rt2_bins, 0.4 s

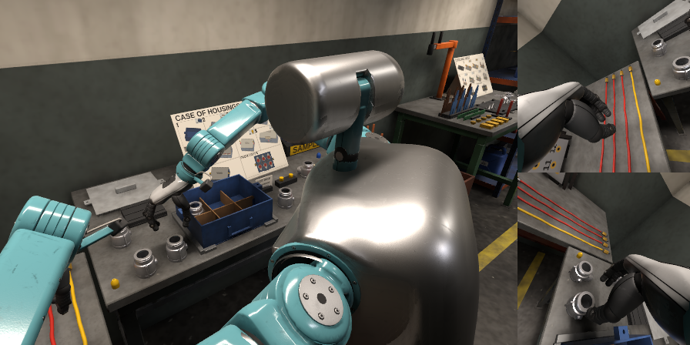R 504 -14 969, 0 0 -100, 85 53 0, 58, tips 15 10 124, 21 83 125, 4 83 125. L 472 300 1033, 0 0 -100, -100 0 0, 15, tips 15 -31 124, 21 -62 125, 4 -62 125. Base. Camera 15 480 1463, 39 -80 -47, -90 -44 0

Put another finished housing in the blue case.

0 127 129 120 127 128 132 102 128 128 128 128 128 128 128 128 128 128 128 128 128 128 128 213 128 128 128 128 128 128 128 128 128 128 128 128
